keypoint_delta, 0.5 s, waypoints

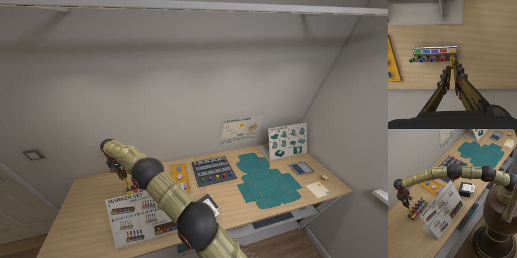R -466 821 561, 0 100 1, -96 0 -27, 7. Base. Camera 1015, 0 60 80, 100 -1 0

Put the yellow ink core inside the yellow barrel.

R499515501496500499505500501
